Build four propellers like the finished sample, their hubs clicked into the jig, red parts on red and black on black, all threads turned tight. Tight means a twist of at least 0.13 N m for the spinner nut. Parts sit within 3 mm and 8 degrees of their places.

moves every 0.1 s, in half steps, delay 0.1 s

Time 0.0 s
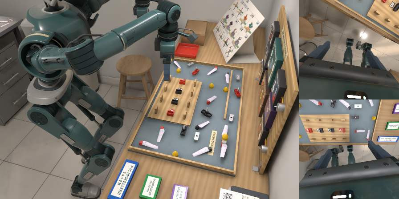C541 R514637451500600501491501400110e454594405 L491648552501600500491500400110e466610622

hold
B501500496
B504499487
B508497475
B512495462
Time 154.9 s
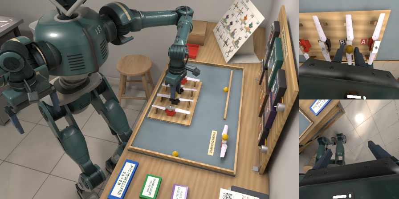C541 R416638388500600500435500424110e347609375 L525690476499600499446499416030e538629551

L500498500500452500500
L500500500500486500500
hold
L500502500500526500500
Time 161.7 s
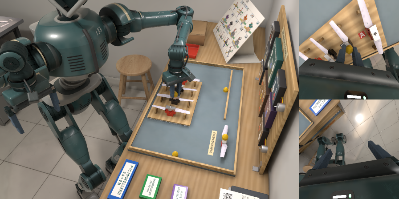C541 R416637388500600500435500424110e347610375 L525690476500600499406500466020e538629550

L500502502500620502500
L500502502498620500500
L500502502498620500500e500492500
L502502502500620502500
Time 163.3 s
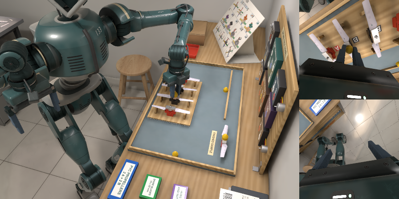C541 R416637388500600500435500424110e347610375 L525690476499600500585501553020e539627550

L502502500500502498510
hold
hold
hold
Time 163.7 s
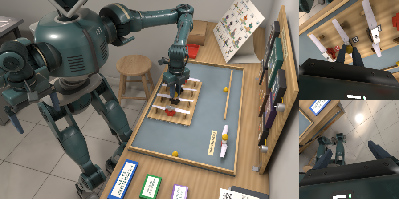C541 R416637388500600500435500424110e347610375 L525690476499600500585501552020e539627550

hold
hold
L498496500
L498482500
L500464498
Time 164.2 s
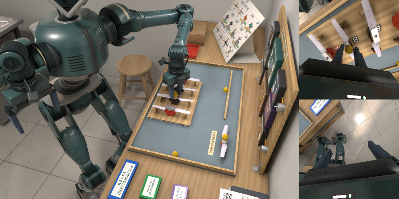C541 R416637388500600500435500424110e347610375 L525690476500600500585500552030e539627550

L501454484500494500500
L497456466500484500500
L497472432500452500500
L495490404500422500500e524490400
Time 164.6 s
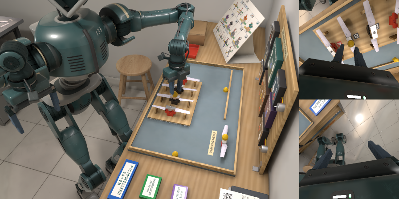C541 R416637389500600500435500424110e347610375 L525682473500600499583500556030e540624547

L494502390502402500500
L493508388502396500500
L491514388500394498500
L493516388500394498500
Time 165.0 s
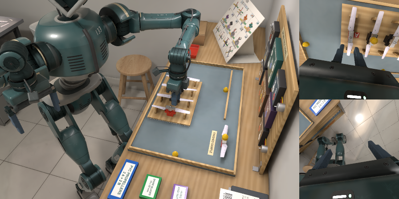C541 R416637388500600500435500424110e347610375 L523681451499600500533500595030e543624524

L493518386500392498500e481510389
L493520386500392498500e474510392
L493522388498394498500e466512394
L494526392498398498500e461514405
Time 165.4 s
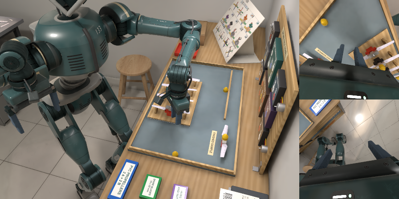C541 R416637388500600500435500424110e347609375 L522684428500600501458499591030e540626501

L494530402498412500500
L496534418500432500500
L498534446500460500500
L500530474498484498500
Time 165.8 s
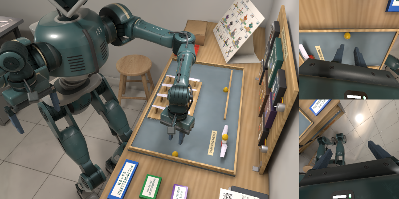C541 R416637388500600500435500424110e347610375 L520690408499600501412499548030e531630482

L502520494498496498500
L502508500
hold
hold
